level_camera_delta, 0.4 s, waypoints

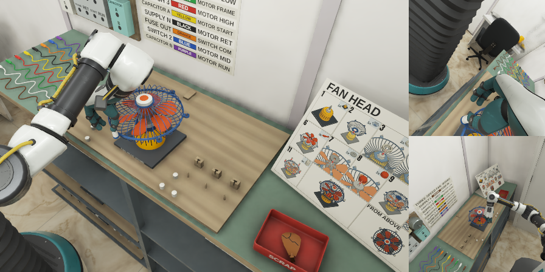R -244 566 573, 1 100 0, -93 1 36, 21, tips 15 29 124, 24 65 126, 6 65 125, -10 40 66, -22 39 59. Base. Camera 731, 1 72 69, 100 -1 0

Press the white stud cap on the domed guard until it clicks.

R500501500500500500502t500498501i500500500m500500500r500500500l500500500 B500500500
